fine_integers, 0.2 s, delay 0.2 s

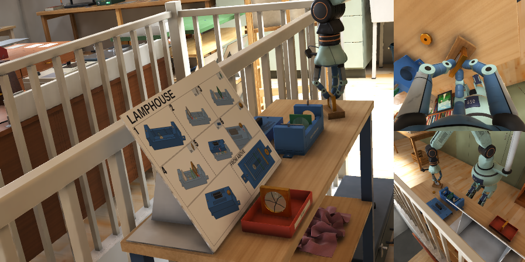R 439 -132 68, -1 1 -100, -85 -53 0, 14, tips 0 -17 147, 12 7 147, -12 7 147. Base. Camera 12 1350 521, 50 -80 -33, -87 -48 -13
43947,-13244,6784,-27462,15174,157,1358,0,-1654,14714,1207,747,14651,-1163,712,14719,0,0,0

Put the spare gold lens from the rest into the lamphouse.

43952,-13246,7661,-27463,15173,156,0,0,-21,13909,-490,-391,13620,221,-178,13744,4,0,0
